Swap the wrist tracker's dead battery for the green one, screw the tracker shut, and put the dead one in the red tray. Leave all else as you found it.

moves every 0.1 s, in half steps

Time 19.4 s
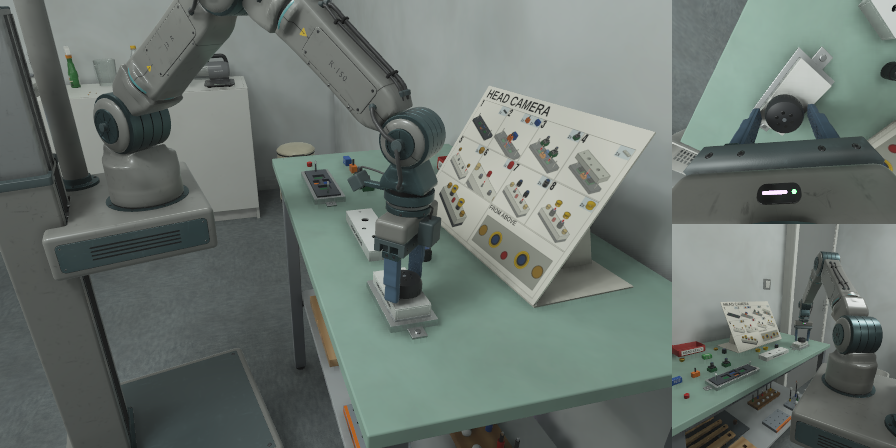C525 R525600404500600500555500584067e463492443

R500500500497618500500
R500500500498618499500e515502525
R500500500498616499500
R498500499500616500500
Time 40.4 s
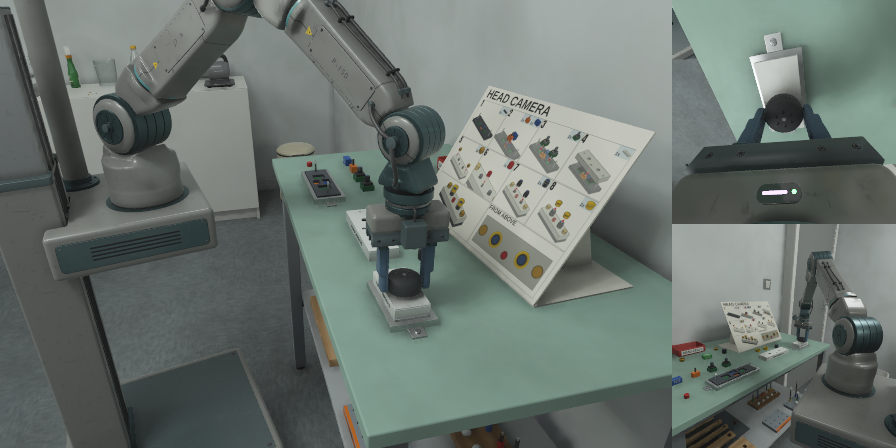C525 R525599404501600500597500526053e467492450

R496500502502374501500
R496500502502374501500e476498460
R496500502500376503500
R496500502500376503500
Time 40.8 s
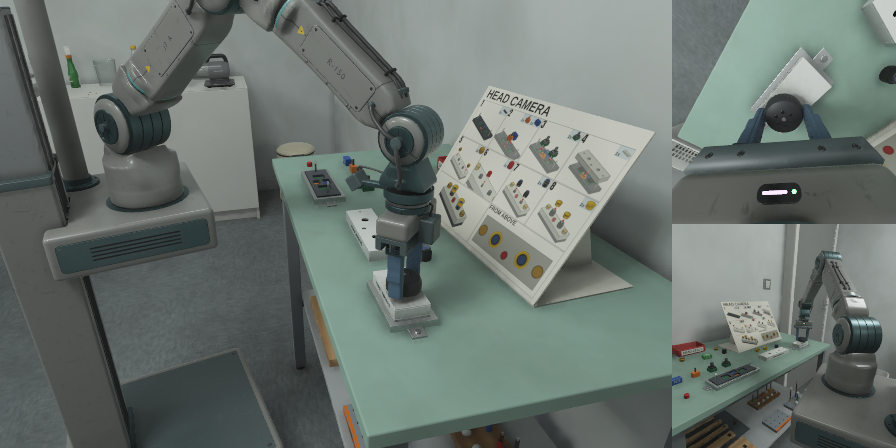C525 R525599404501600500542500591053e462491443

R494500501500376503500
R494500501500376503500
R496500499500376503500
R496500499500376503500
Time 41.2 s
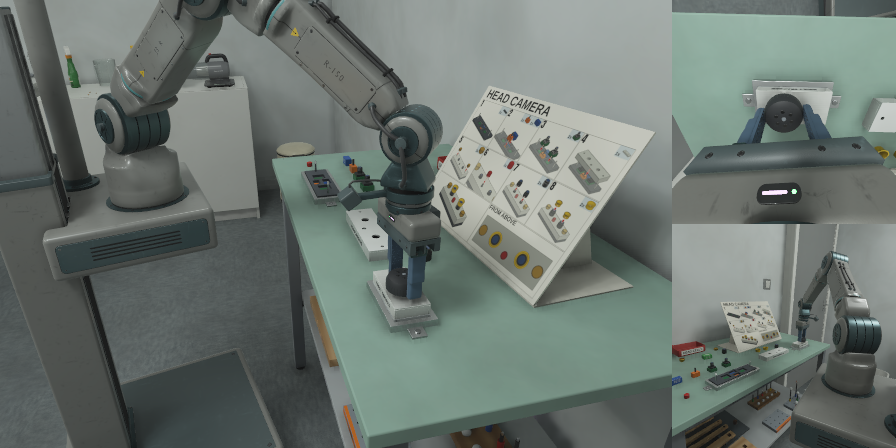C525 R525599404501600500467501594053e458492436

R496500499502376501500
R496500499502374501500
R496500499502374501500
R497498497499376502500e478514461
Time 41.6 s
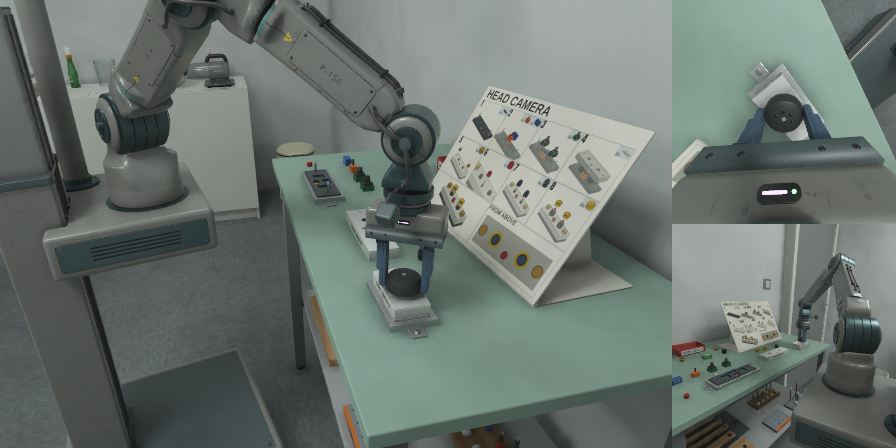C525 R525599404500600500403500524053e454494429

R497498497500376500500
R497496497502376501500
R498496499502376501500
R500496500500384500500
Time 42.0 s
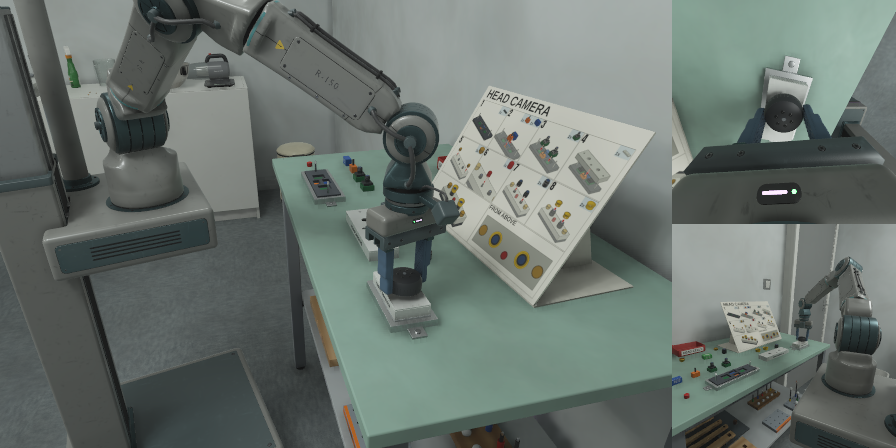C525 R525598404500600500413500450053e450497422

R500490500500424500500
R499482502
R500476500
R500478500500500500500
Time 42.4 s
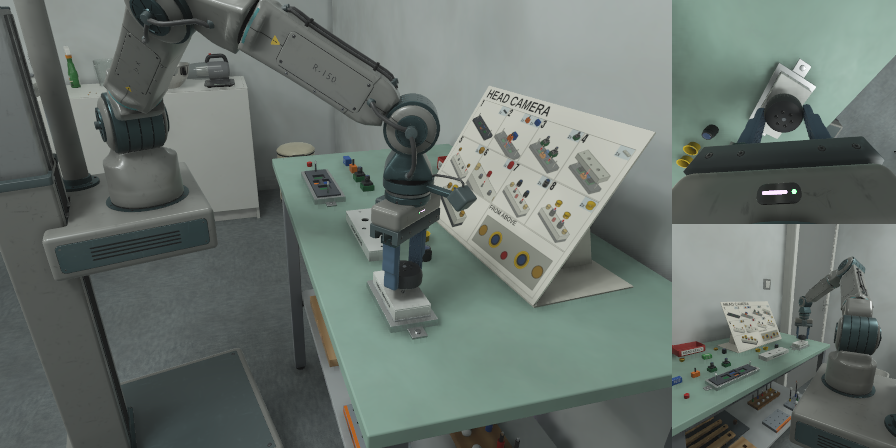C525 R525595404500600500434500425053e447497420

R500484500
hold
hold
hold
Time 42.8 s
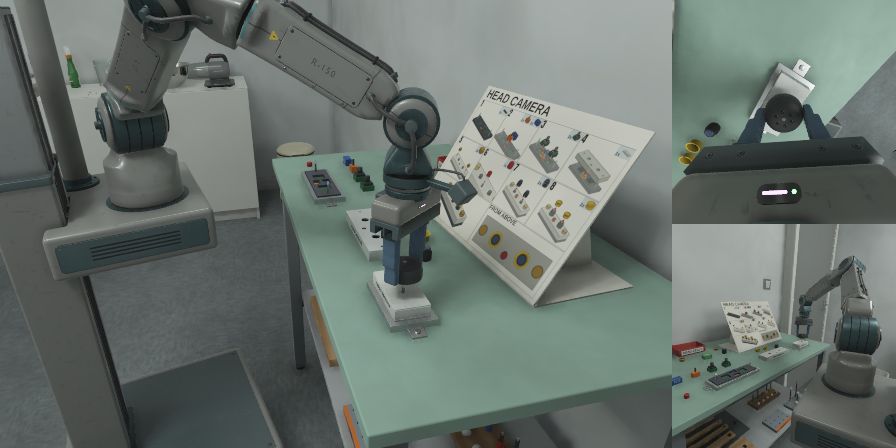C525 R525593404500600500435500424053e447496420

R489500514500510500500
R475500531500522500500
R454498556500538500500
R439500572500550500500
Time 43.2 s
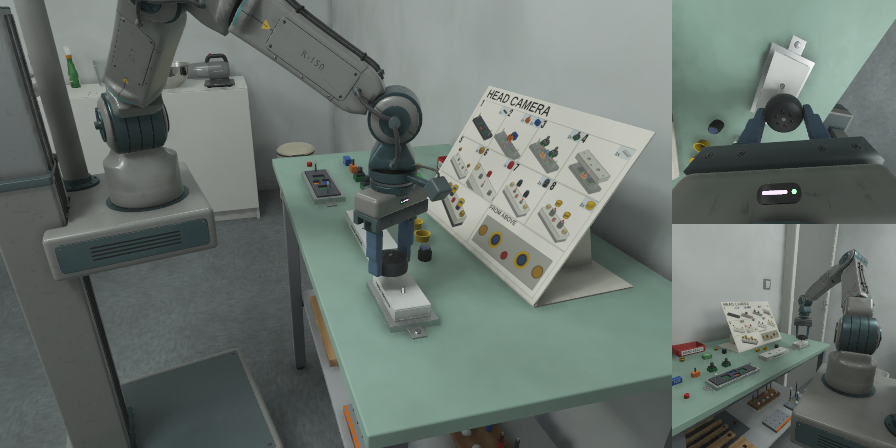C525 R518593412500600500421500438053e445491424

R431506581500556500500
R431516581500554500500
R442540571502546501500
R453558557502536501500
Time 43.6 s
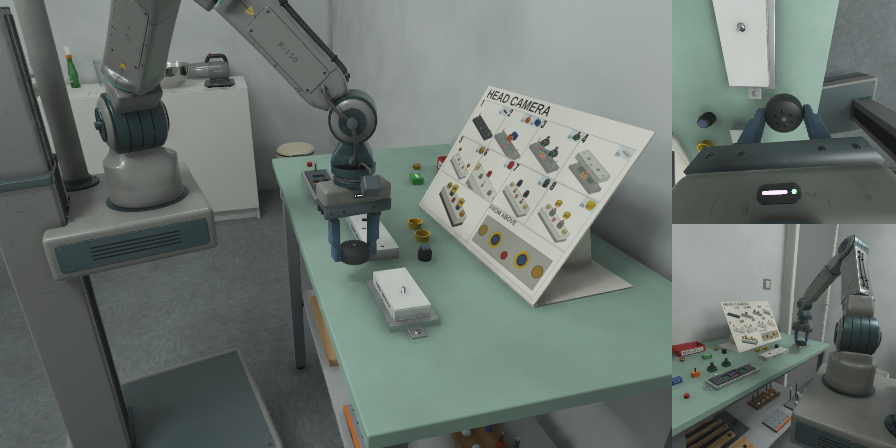C525 R507597426501600500406500466053e441480434

R468560539502522501500
R481548523500512500500
R491532511
R497518503
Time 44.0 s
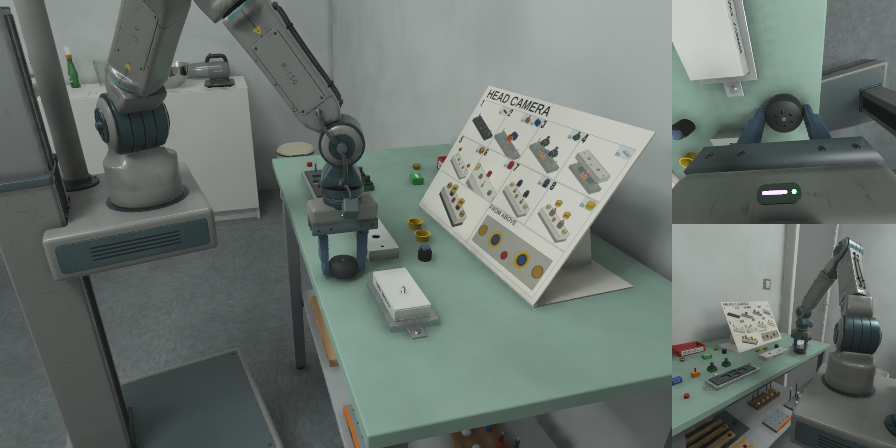C525 R502608431500600500403500477053e445482435

hold
hold
R500502500500500500519
hold
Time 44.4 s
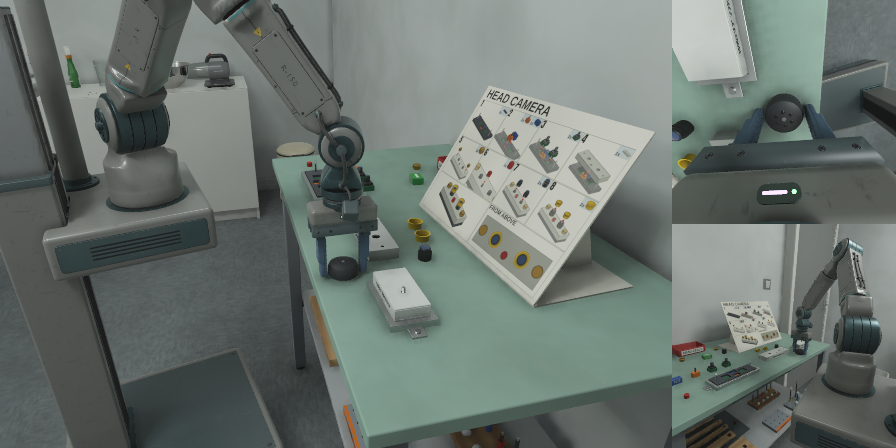C525 R502609431500600500403500477072e445482435

R500500500
hold
hold
R500488500
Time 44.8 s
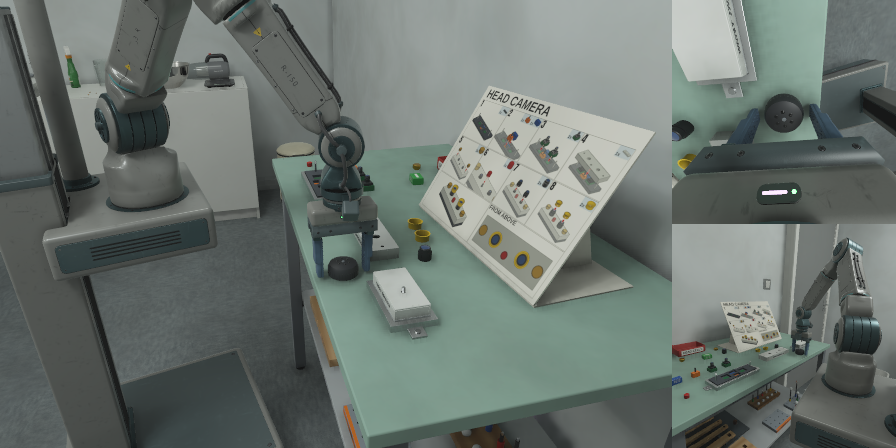C525 R502608431500600500403500477072e445482435

R501474498
R504454495496500499500
R510442488491500498500
R526448472478500495500e493474533
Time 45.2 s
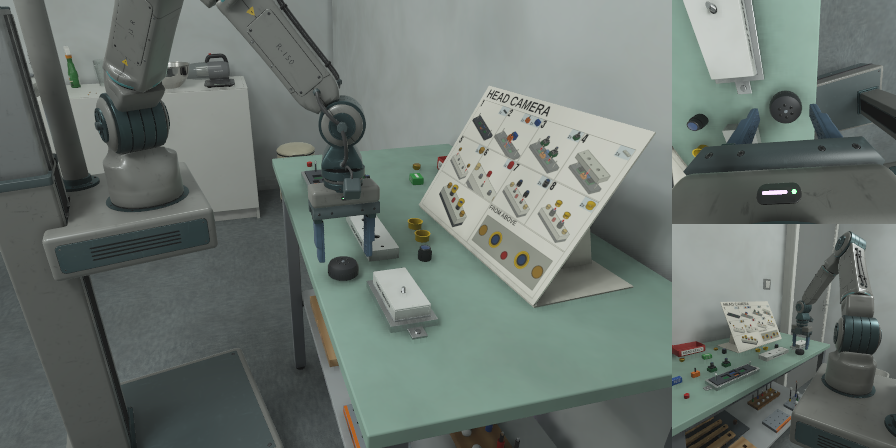C525 R503599429501600496403500477072e442478438

R542464452462500492500e517484545
R560482433448500488500e545496562
R569490422440500488497e564508573
R571492419437500485497e574520574
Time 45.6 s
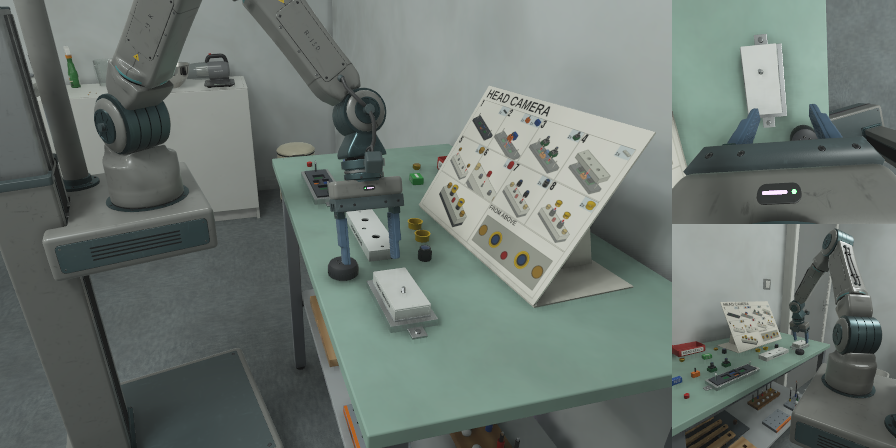C525 R515595416509592461403500477069e449477449

R566492425442500486500e574528568
R553492445453498488500e559528551
R535494464468498492500e540522533
R516496480484500495500
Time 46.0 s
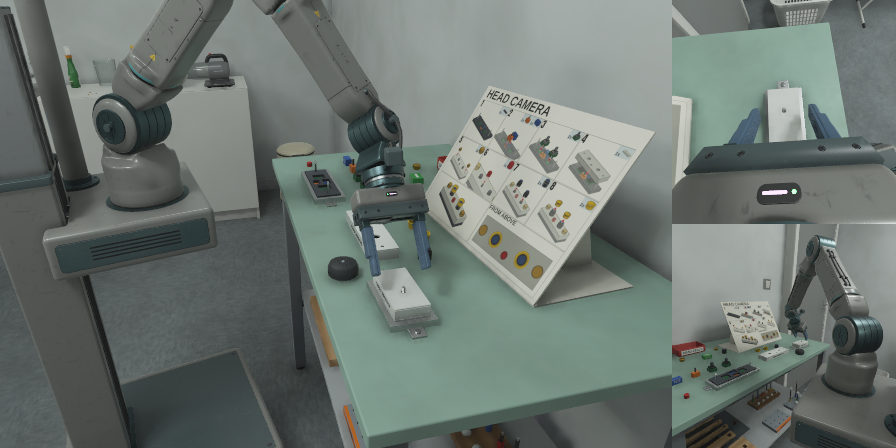C525 R525594406515576437403500477069e461482459

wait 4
R500500500
hold
hold
R501512493
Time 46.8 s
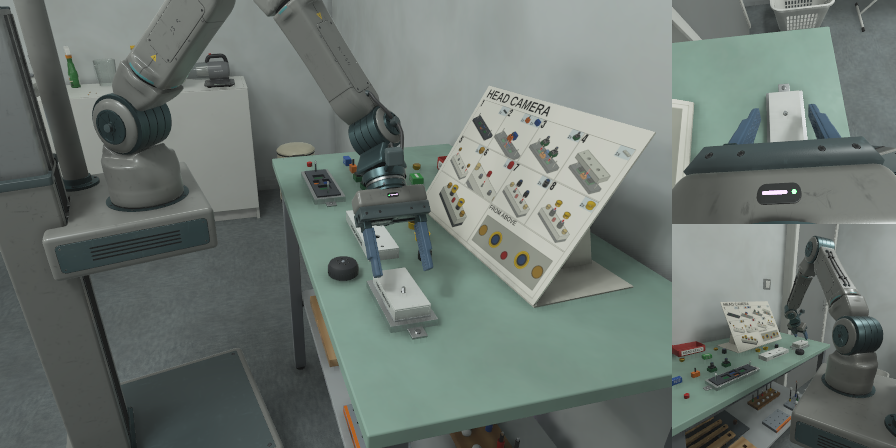C525 R525594405516575436403501477069e461482460

R503526487
R503540487502500501500
R502544491
R499538494
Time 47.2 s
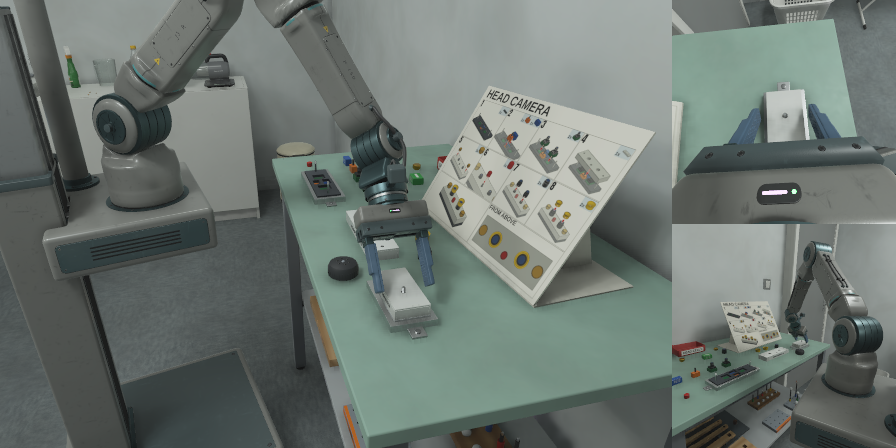C525 R526601403515576437403500477069e465487458

R498526499
hold
hold
hold
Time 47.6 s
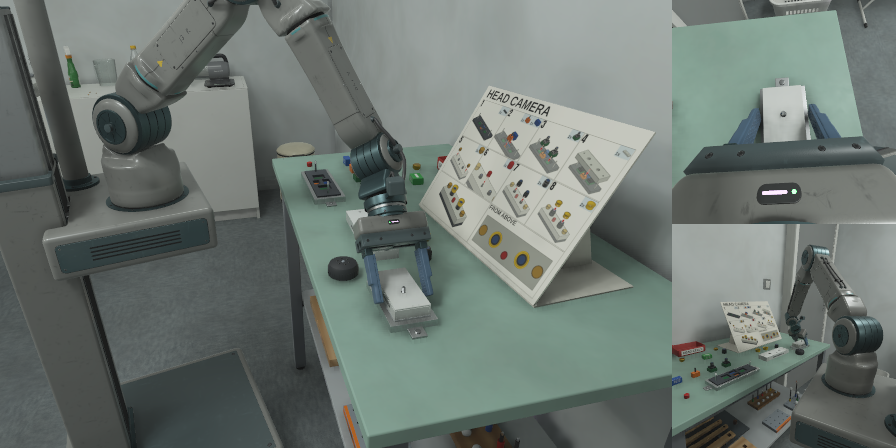C525 R525604403515576437403501477069e467489458

R500500500500500500460
R500500500500500500460
R500500500500500500460
R500500500500500500490
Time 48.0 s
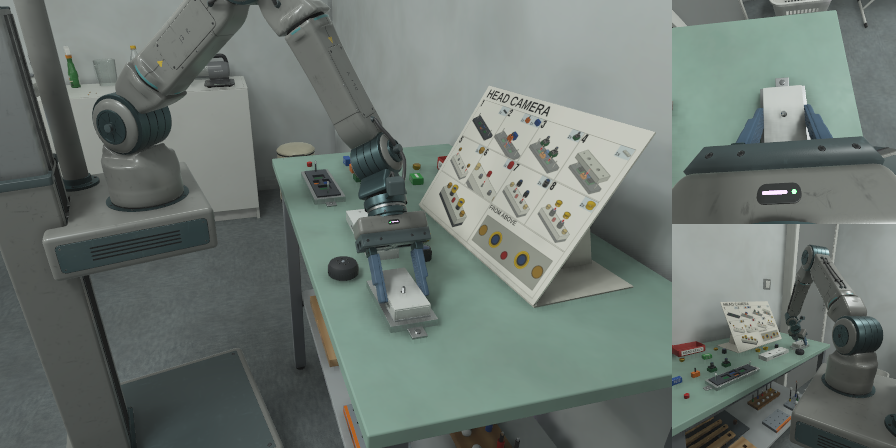C525 R525604403515576437403501477056e467489458

R500500500500500500490
R500500500500500500490
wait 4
R500494500
R500486500
R500470500
R500456500
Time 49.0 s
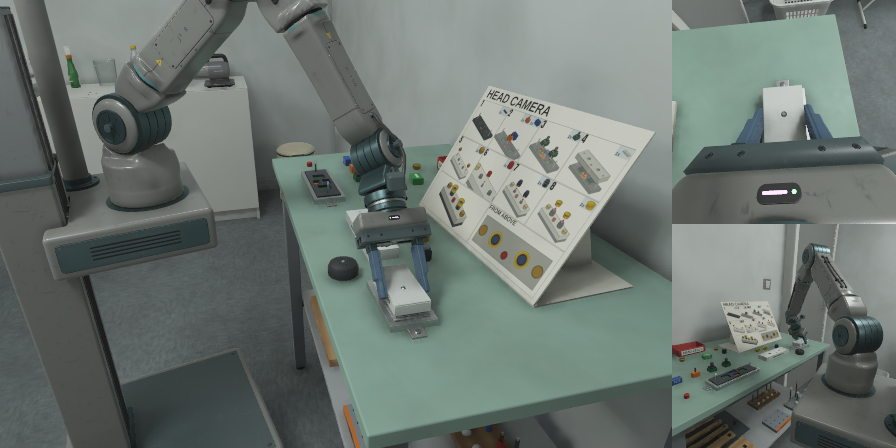C525 R525601403515576437403501477056e466487459

R500452500
R500460500
R500478500
hold
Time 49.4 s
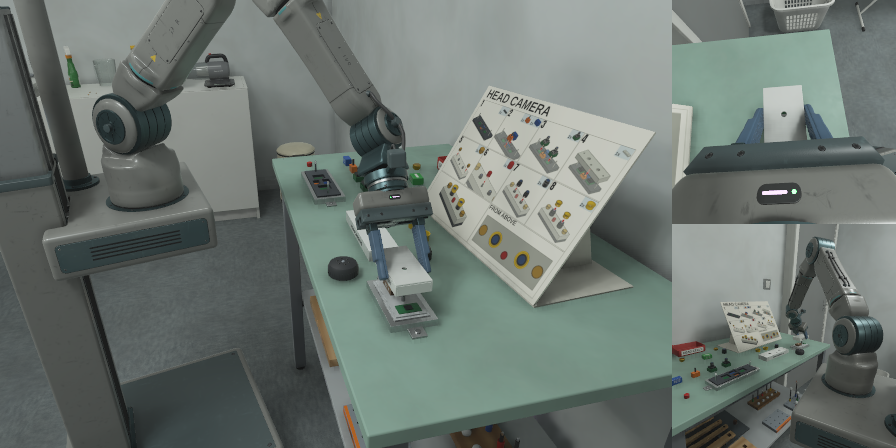C525 R525593403515576437403501477056e461483459

hold
hold
R498500483
R496500461
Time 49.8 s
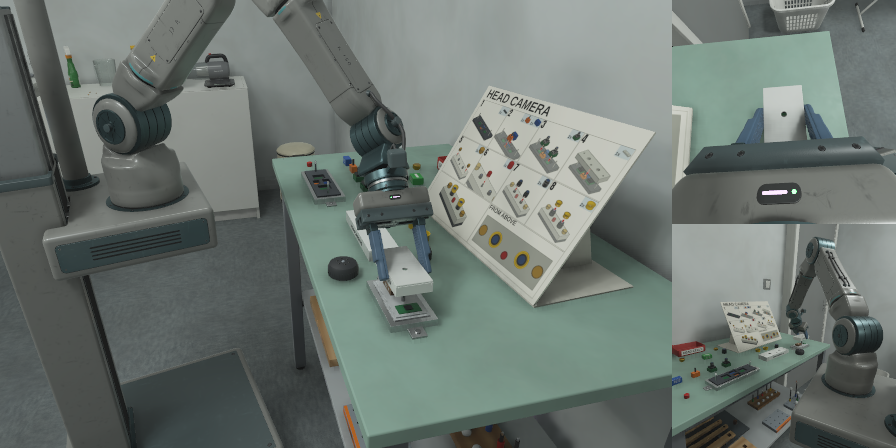C525 R525593401515576437403501477056e461483459

R491500428
R488500405
R486508393
R487518396497500500500
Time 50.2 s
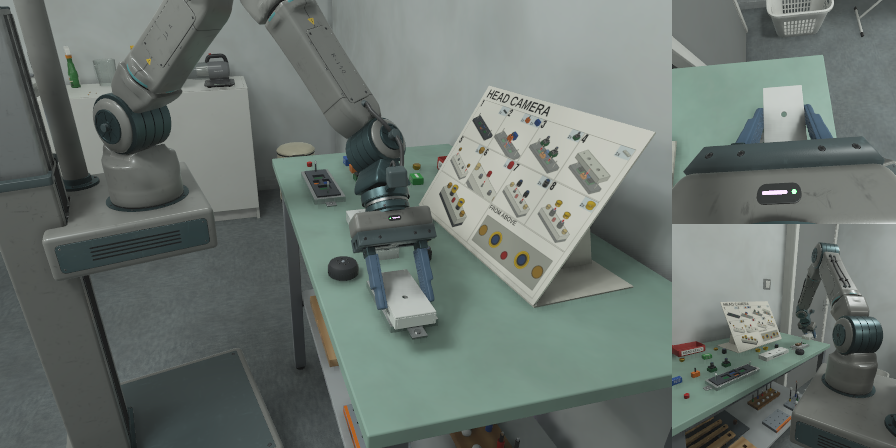C525 R523594382515576437403500477056e461486450

R488542413e513540449
R490558430e521548455
R494560454e523546469
R497546475e521534486
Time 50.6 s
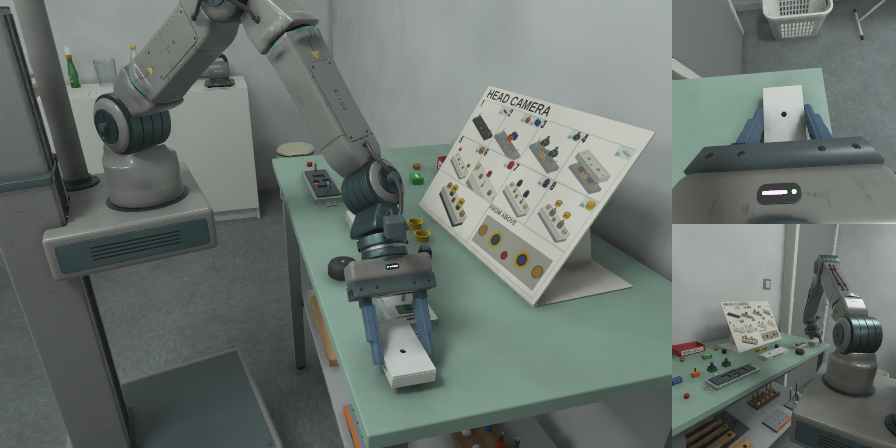C525 R521604369515575436403500477056e465495441

R499528492e514520496
R500516497e508510499
Re503506500
hold
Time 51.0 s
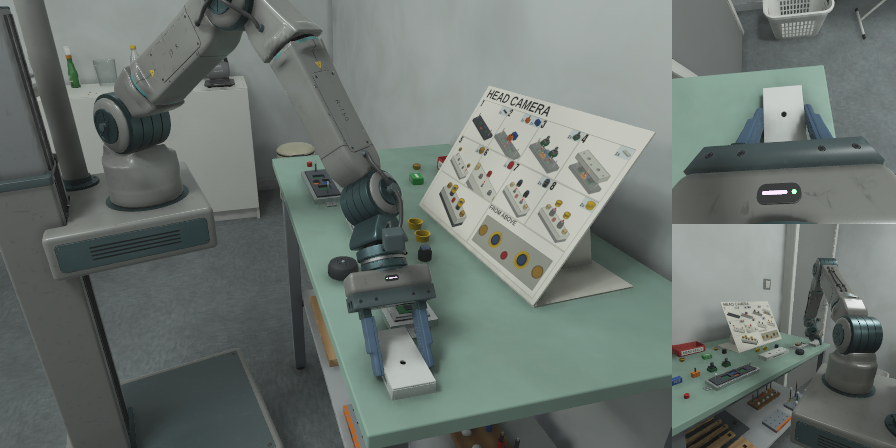C525 R521608368515575436403501477056e466497441

hold
hold
R500500500500500500500
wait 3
R502500501500500500512
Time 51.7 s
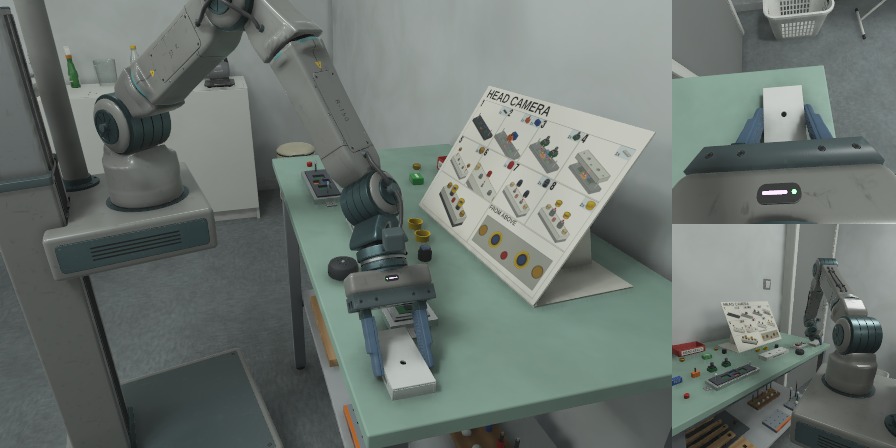C525 R521608368515575436403501477058e466497441

hold
R500500500
R499492502
R499482502
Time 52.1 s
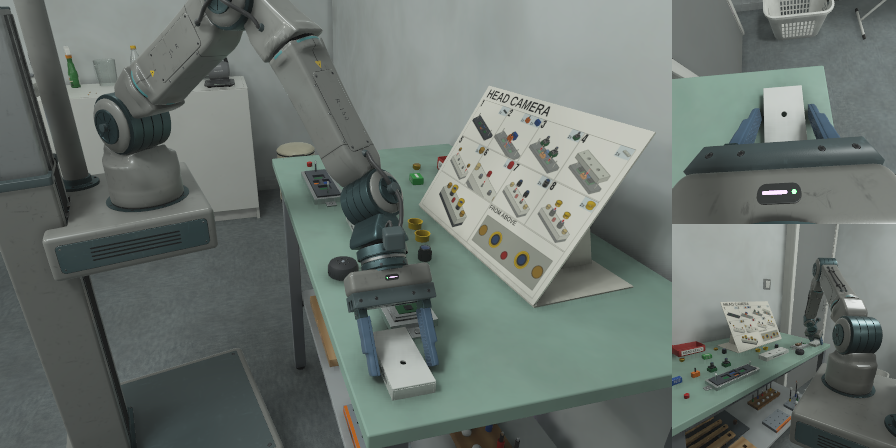C525 R522607368515575436403501477068e466497441

R499460504502500501500
R499440507502500501497
R501436527
R502452551500500500494
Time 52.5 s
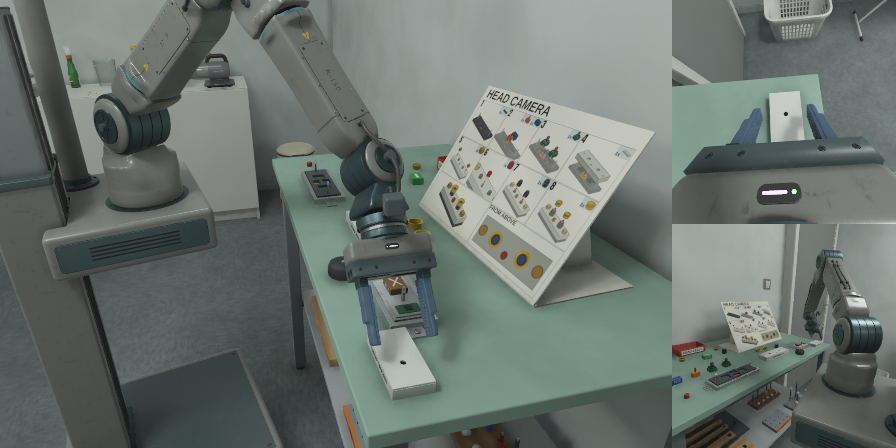C525 R521596372515575436403500477058e461490442

R505474582
R505488602500500500495
R504498615
R503500616500500500495e501478552
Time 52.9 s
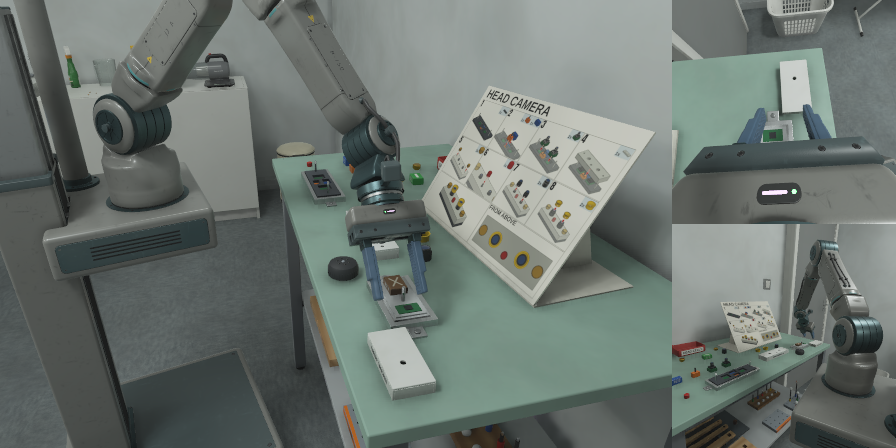C525 R522594392516575436403500477048e460484454

R504500612e500482547
R505500605e500486544
R504500583
R502502558
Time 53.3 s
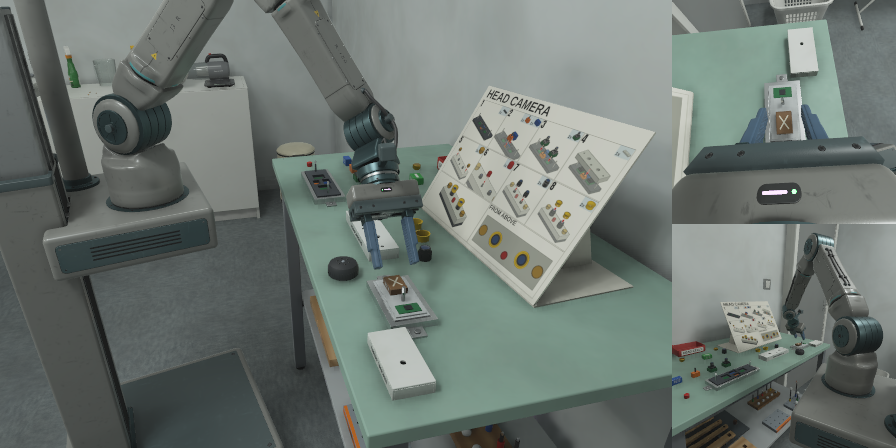C525 R523593412516575436403501477048e460481463

R500500528
R500500510500500500497
hold
hold
hold
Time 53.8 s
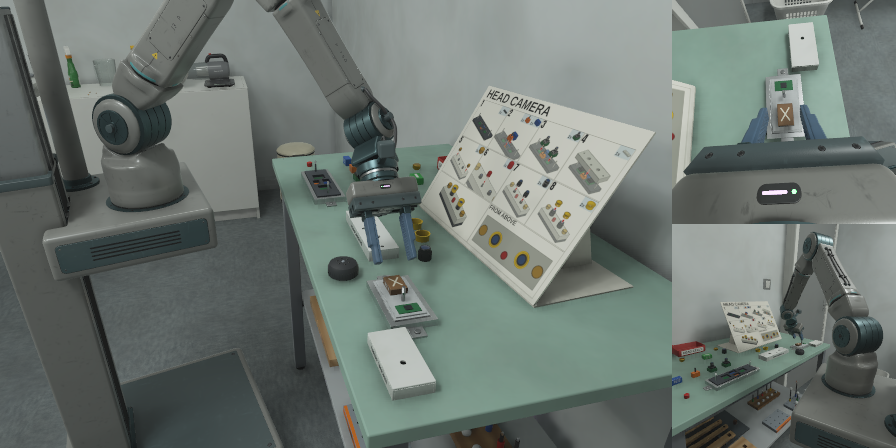C525 R523594414516575436403501477045e460480464

hold
hold
R502510494502500501497
R502522488503500500500
R502536488503500500500
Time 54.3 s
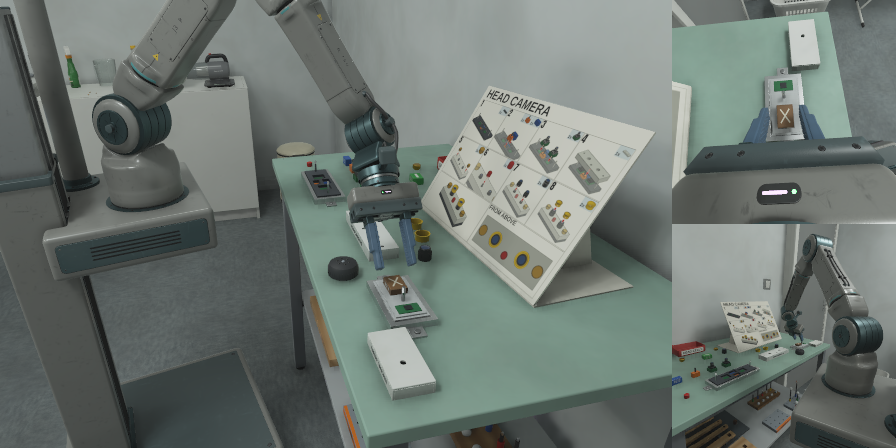C525 R523596413515576437403501477042e462482463

R501542493
R503534497
R501522498
R500508500
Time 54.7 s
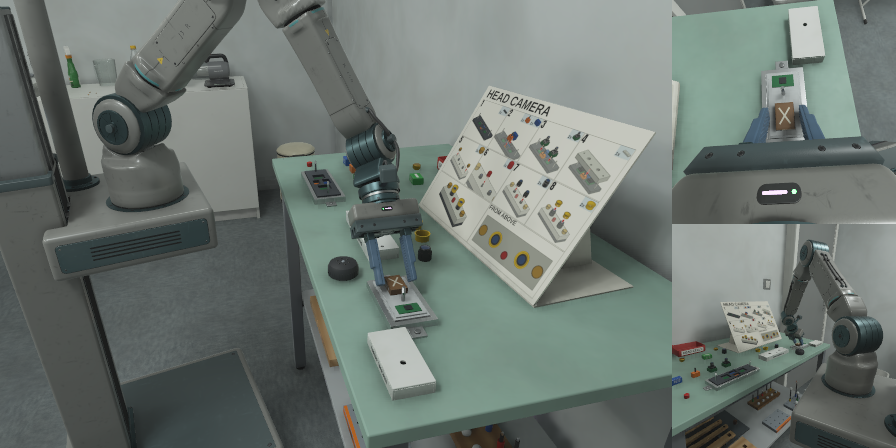C525 R524602412515576437403501477042e466486463

hold
hold
R500500500500500500460
R500500500500500500460
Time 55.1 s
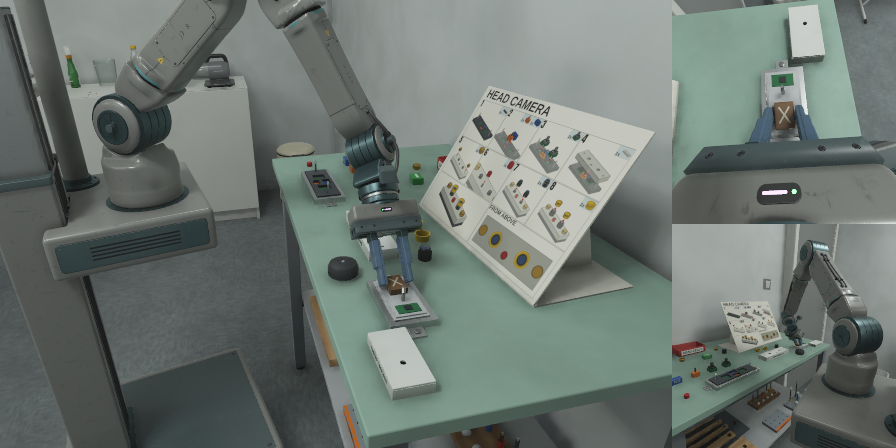C525 R523603412515576437403501477027e466486463

R500500500500500500468
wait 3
R500490500
R502476501
R513464506500502500500
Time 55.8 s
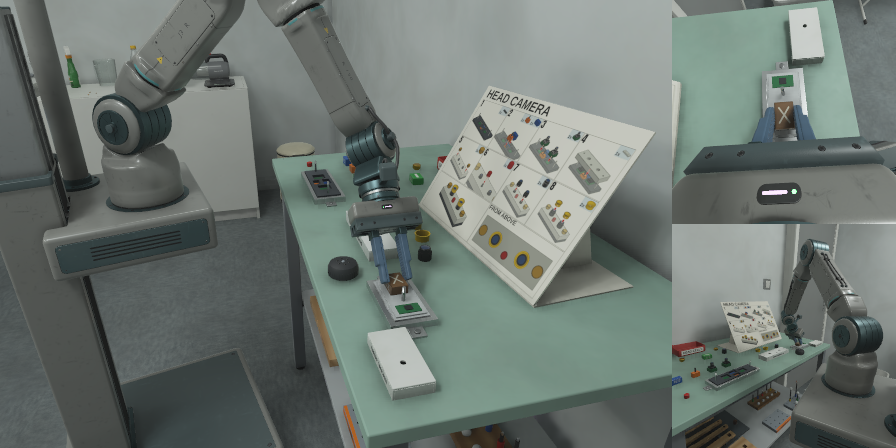C525 R523601412515576437403501477027e465485463

R533462514
R562474528499504502500
R582492539497506500500
R588518541497506500500
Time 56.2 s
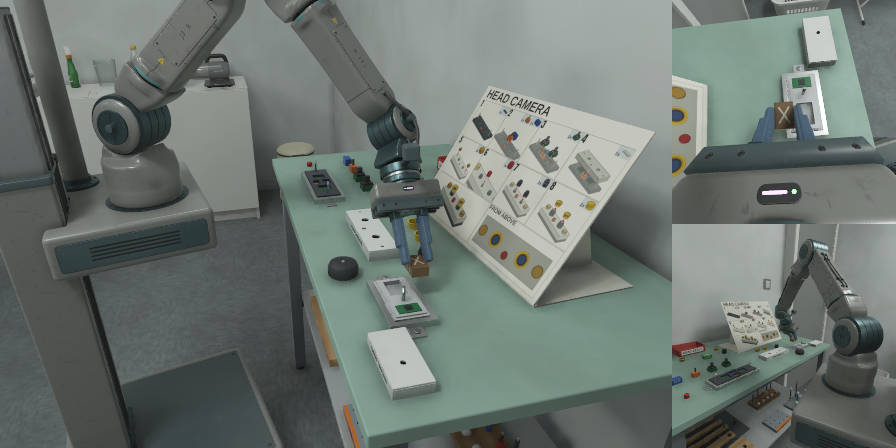C525 R532595416514576437402500479027e467487464

R577538535497506500500e556564507
R554546526e547558502
R530544514498502499500
R511528506
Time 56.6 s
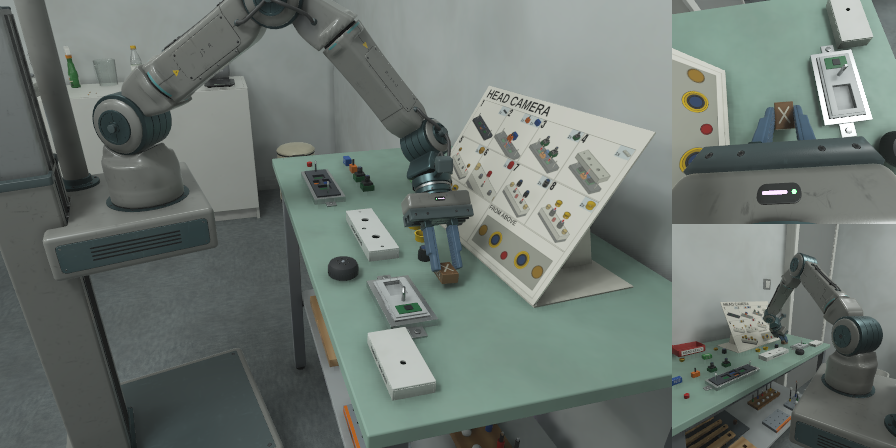C525 R546604423511575435401500483027e477498466

R504516501
R500506500
hold
hold
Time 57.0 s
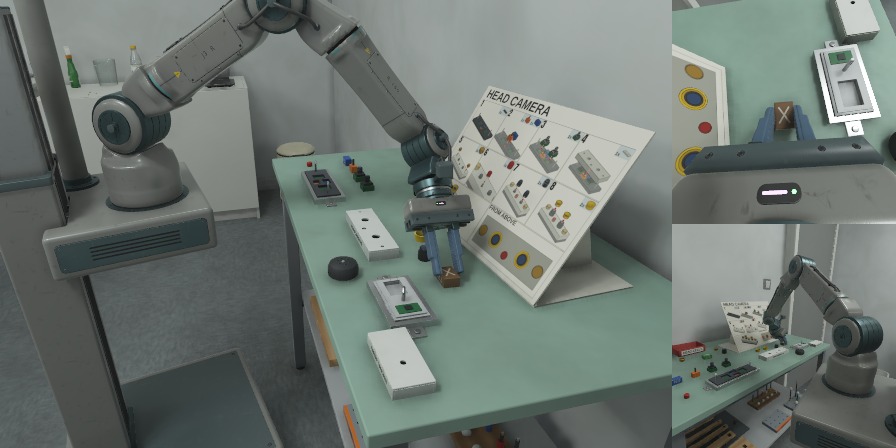C525 R547605423512575435401500483027e478499466

R500500500500500500500
hold
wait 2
R500500500500500500517
hold
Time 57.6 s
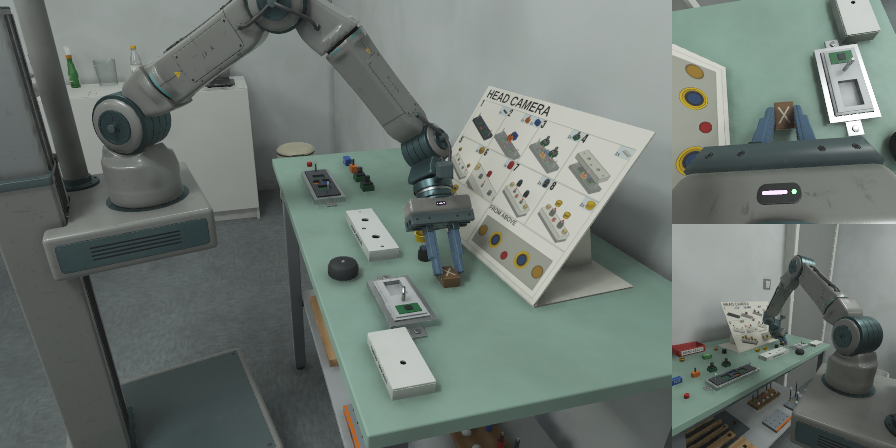C525 R547605423512575435401501483028e478499466

hold
hold
hold
R498494499
R498484499502500501500
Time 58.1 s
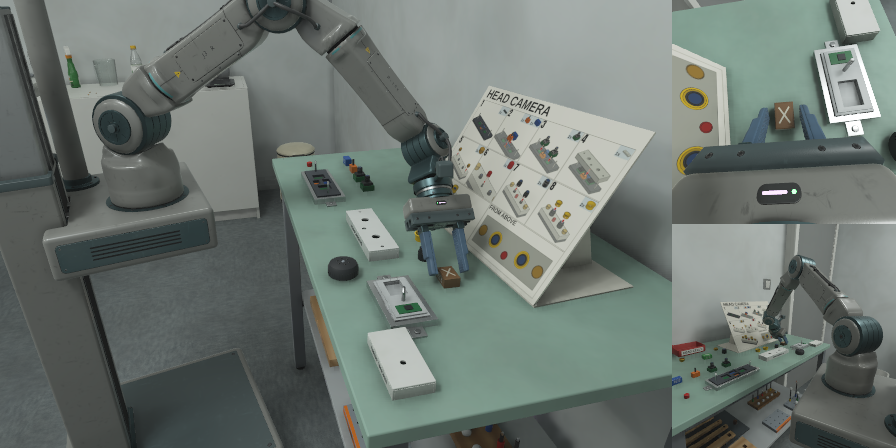C525 R547604423512575435401500483044e477499466

R496464505
R495448516
R489448548
R481464580
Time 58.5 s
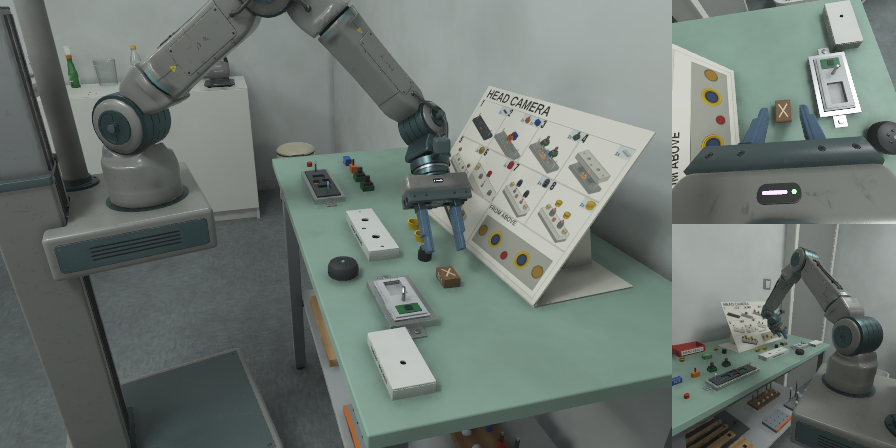C525 R545596427511575435401500483044e473493468

R475482609497498500500
R471492624
R475496632e493486556
R476498633
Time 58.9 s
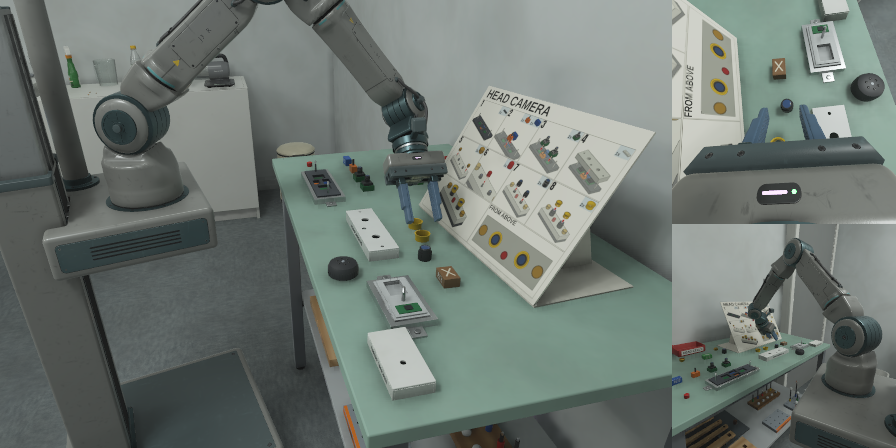C525 R539594455512575435402500482044e471488479

R481498631
R484500634
R488500635500498500500
R492500633
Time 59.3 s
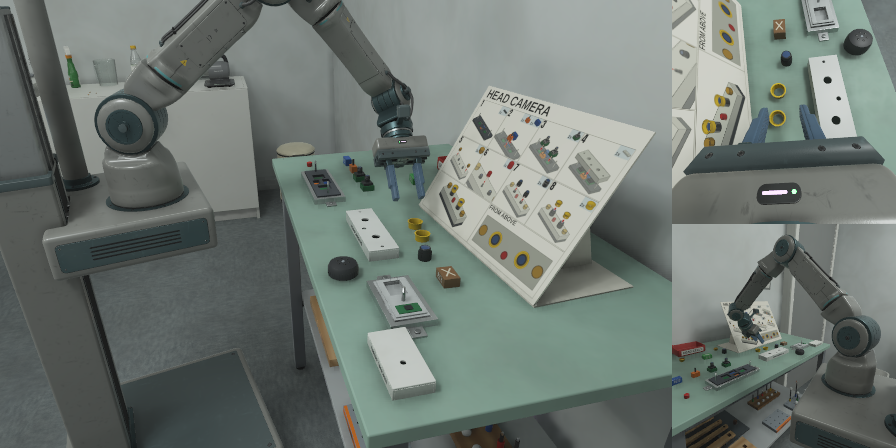C525 R536593482513575435402500481044e471489492

R498500635498498499500
R504502635e515536561
R511504635
R517504630499500502500
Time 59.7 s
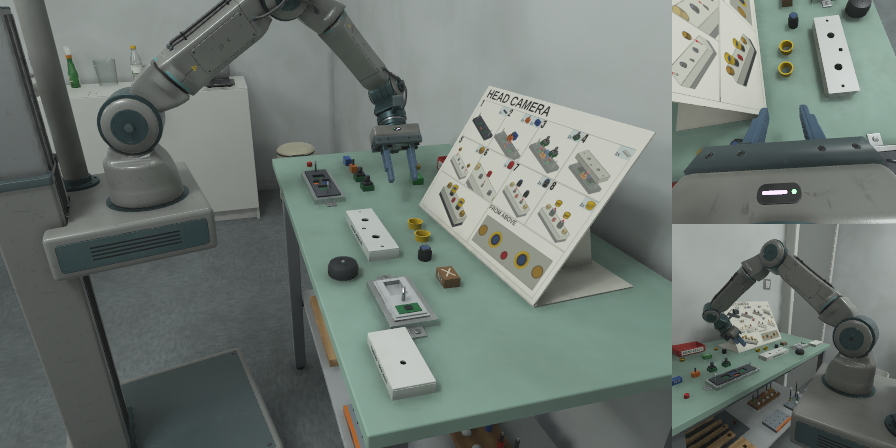C525 R536594506513574434402500481044e473495505

R527504631497498500500
R537506628498498499504
R545506622
R553506613500498500500
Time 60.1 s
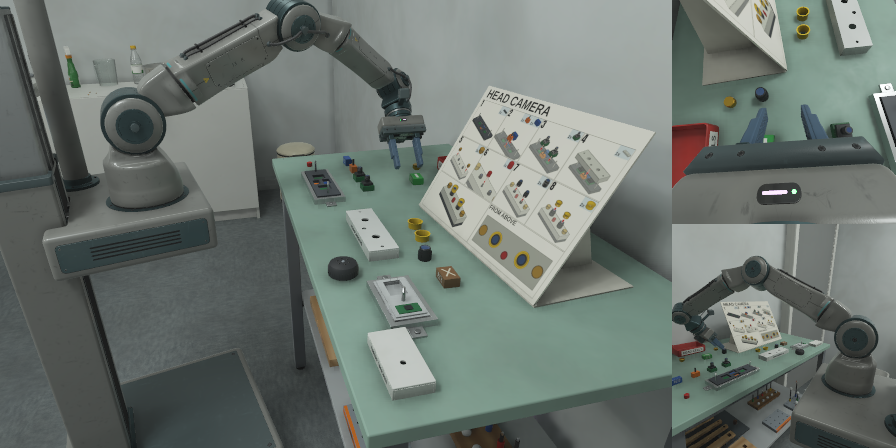C525 R544595535513574434402500480048e476510520

R549506589
R536506560498498499500
R522502531
R510500510500498497503
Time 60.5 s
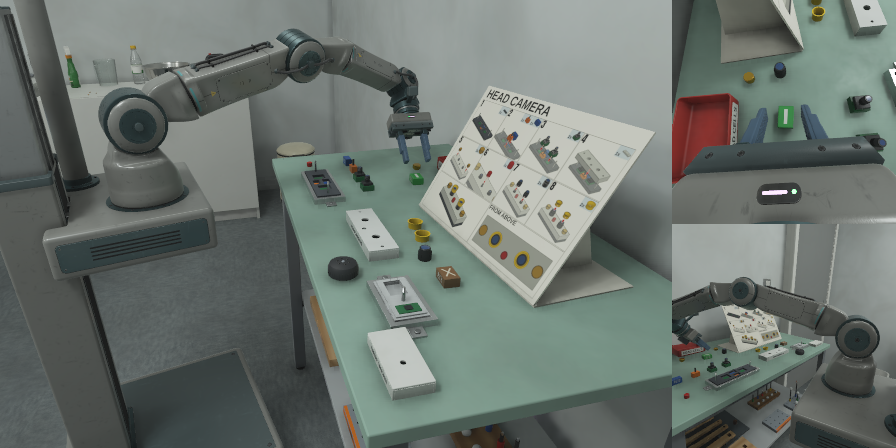C525 R550596546514573433402499479048e478528531

hold
R501498498500500500500
hold
hold
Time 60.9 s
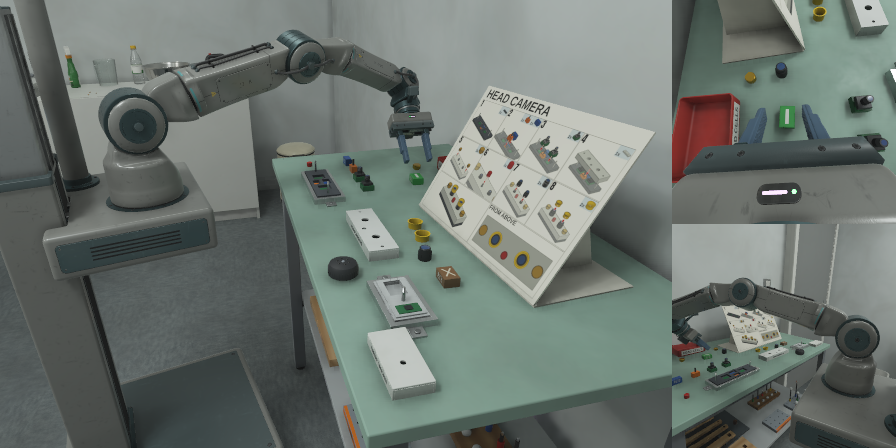C525 R551596547514573433402500479051e478529531

hold
R498512493500502500495
R498526490500504500493
R498542490500504500500
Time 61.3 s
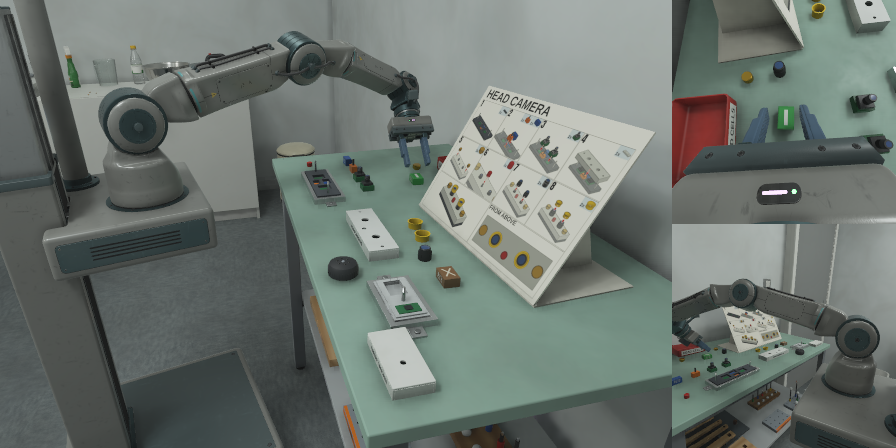C525 R550599545513573433402500481044e478530531

R498548493500504500500
R498540496
R501524498
R500510500
